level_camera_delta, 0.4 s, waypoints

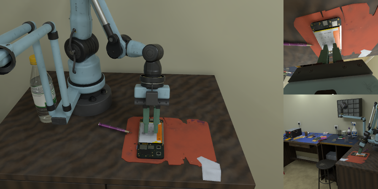R 27 487 577, -2 94 -34, 100 0 -5, 17. Camera 519, 0 54 84, 100 0 0

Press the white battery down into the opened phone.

R501432510500500500540
